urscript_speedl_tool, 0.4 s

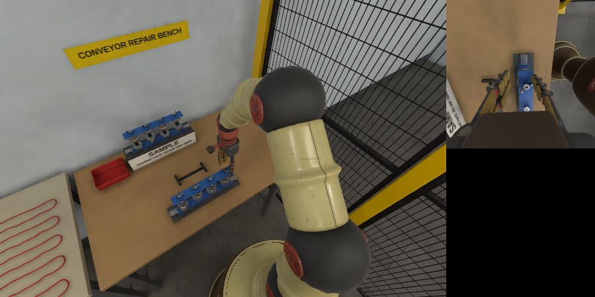R 18 788 522, 0 100 -1, 55 -1 -84, 51. Base. Camera 938, 0 79 62, 100 0 0

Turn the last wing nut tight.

speedl(in_tool([-0.091, -0.041, -0.002, 0.00, 0.01, 0.00]), a=5)
rq_move(157)
set_base([0.000, 0.000, -0.002])
